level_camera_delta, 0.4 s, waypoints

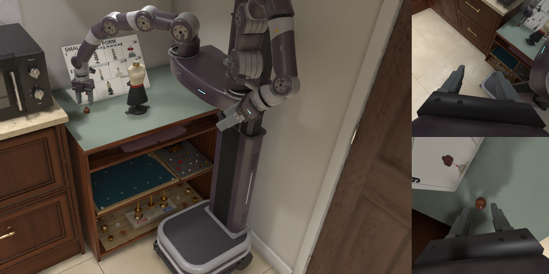R -523 1024 1680, 1 100 0, 99 -1 -14, 48. L 109 650 1016, -68 70 22, 32 1 95, 69. Base. Camera 1884, 4 58 81, 100 -7 0

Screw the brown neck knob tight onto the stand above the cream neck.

R502544502500500500500 L501500500500500500500 B500500500
